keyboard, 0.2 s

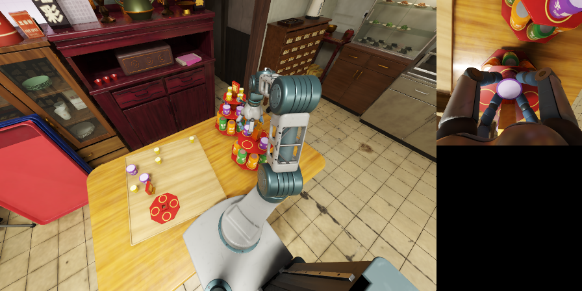R 171 589 606, 0 100 0, 100 0 -6, 46, tips 0 -32 157, 32 0 157, 0 33 157, -32 0 157. Base. Camera 1545, 0 78 63, 100 0 0

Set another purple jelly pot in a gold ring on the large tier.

> z4 thumb 0 -5 1 index 6 0 1 middle 0 6 1 ring -6 0 1
